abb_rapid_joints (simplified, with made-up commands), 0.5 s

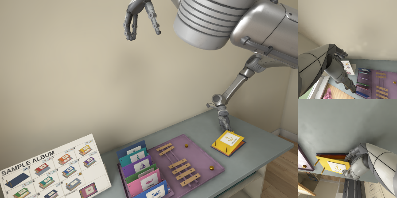R joints 43 71 -92 84 -40 58 -122, 413 -278 54, -37 92 -12, -7 -15 -99, 25, tips 15 31 134, 25 72 136, 7 71 135, -11 72 131. L joints 113 43 -58 79 80 -101 59, 691 73 706, 0 0 -100, -100 0 0, 104, tips 9 10 133, 25 -112 135, 6 -113 135, -11 -113 131. Torso joints 809. Base. Camera 379 609 690, 51 -77 -38, -86 -48 -18
T_ROB_R: MoveAbsJ [43.3,70.8,-92.3,83.8,-39.7,58.2,-122.4], v10, fine, tool0;
T_ROB_R: g_MoveTo 24.6;
T_ROB_R: Set_thumb [15.3,30.6,134.0];
T_ROB_R: Set_index [25.2,71.7,135.8];
T_ROB_R: Set_middle [6.9,71.0,135.2];
T_ROB_R: Set_ring [-11.4,71.8,131.4];
T_ROB_L: MoveAbsJ [113.0,43.0,-58.2,79.1,80.1,-101.0,59.0], v10, fine, tool0;
T_ROB_L: g_MoveTo 103.7;
T_ROB_L: Set_thumb [8.8,9.9,133.1];
T_ROB_L: Set_index [24.9,-112.4,134.9];
T_ROB_L: Set_middle [6.5,-112.6,135.3];
T_ROB_L: Set_ring [-11.3,-113.2,131.3];
Set_torso [809.0];
Set_base [0.0,0.0,0.0];

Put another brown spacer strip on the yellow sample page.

T_ROB_R: MoveAbsJ [48.6,71.6,-95.7,87.9,-47.5,55.2,-112.6], v50, fine, tool0;
T_ROB_R: Set_thumb [15.0,30.4,134.1];
T_ROB_R: Set_index [25.2,71.3,135.9];
T_ROB_R: Set_middle [6.9,70.9,135.1];
T_ROB_R: Set_ring [-11.4,71.9,131.4];
Set_base [0.0,0.1,0.0];
